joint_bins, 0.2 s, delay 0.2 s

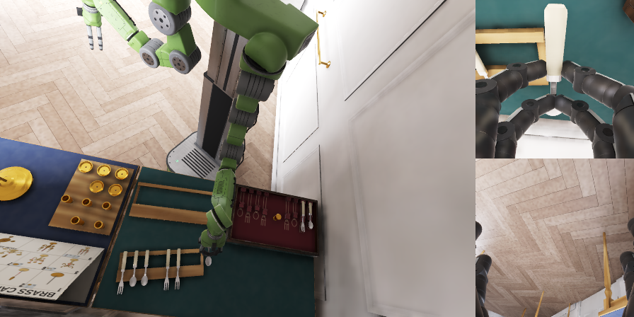R joints 76 -22 76 74 125 141 -12, 188 -619 260, 8 -30 -95, 49 84 -23, 126, tips 18 -74 147, 18 74 147, -18 74 147, -18 -74 147. L joints 30 3 25 82 142 110 64, 507 458 101, 26 21 -94, -64 77 -1, 8, tips 18 11 146, 18 -13 146, -18 -5 146, -18 6 146. Torso joints 742. Base. Camera 618 411 1100, -46 -12 -88, -63 75 22

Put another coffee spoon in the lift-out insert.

128 128 128 128 128 128 128 255 128 128 128 128 128 128 128 128 128 128 128 128 153 116 135 138 134 135 99 0 128 128 128 128 128 128 128 128 128 128 128 128 128 128 128 128
